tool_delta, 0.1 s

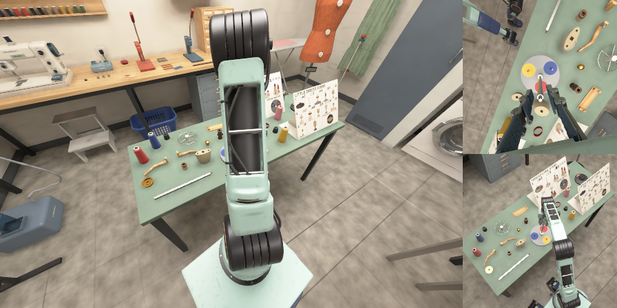R 31 464 640, 0 100 0, -94 0 35, 34. Base. Camera 705, 0 74 67, 100 0 0

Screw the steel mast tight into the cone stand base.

R500500500500501449500 B500500500
